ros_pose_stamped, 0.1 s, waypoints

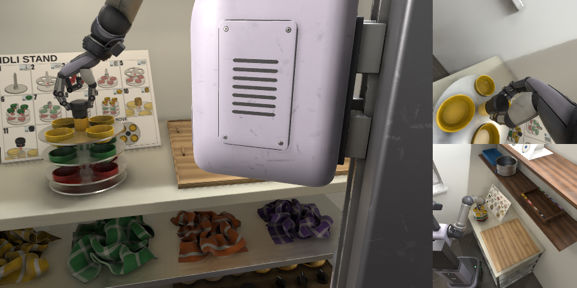R 507 -245 186, 0 0 -100, 83 56 0, 32, tips 12 16 104, 20 60 105, 4 60 105, -8 34 49. Base. Camera -21 400 384, 28 -89 -35, -95 -30 0
pose: {position: {x: 0.5068, y: -0.2449, z: 0.1863}, orientation: {x: -0.469, y: -0.883, z: -0.002, w: 0.001}}
gripper: {position: 0.0315}
thumb: {thumb_x: 0.0120, thumb_y: 0.0158, thumb_z: 0.1045}
index: {index_x: 0.0204, index_y: 0.0597, index_z: 0.1053}
middle: {middle_x: 0.0042, middle_y: 0.0602, middle_z: 0.1050}
ring: {ring_x: -0.0080, ring_y: 0.0338, ring_z: 0.0485}
base: {forward: 0.0000, left: 0.0000, turn_left: 0.000}

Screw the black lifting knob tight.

pose: {position: {x: 0.5074, y: -0.2463, z: 0.1865}, orientation: {x: -0.854, y: -0.520, z: 0.000, w: 0.003}}
gripper: {position: 0.0166}
thumb: {thumb_x: 0.0160, thumb_y: 0.0508, thumb_z: 0.0914}
index: {index_x: 0.0180, index_y: 0.0424, index_z: 0.1002}
middle: {middle_x: 0.0042, middle_y: 0.0434, middle_z: 0.0982}
ring: {ring_x: -0.0081, ring_y: 0.0339, ring_z: 0.0490}
base: {forward: -0.0002, left: -0.0002, turn_left: 0.000}
